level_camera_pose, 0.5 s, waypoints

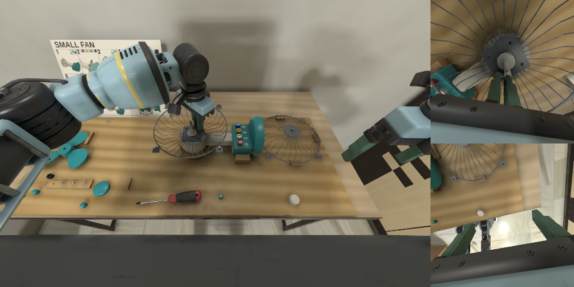R 351 289 171, 0 100 1, 100 0 -3, 110. L -57 394 359, 0 100 -1, -71 1 70, 8. Base. Head 0 55. Camera 515, 0 82 58, 100 0 0
R588572293500600501600500497110 L486599340500600499429501570008 B500500500 E500500

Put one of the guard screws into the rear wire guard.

L486600340500600499429501570000
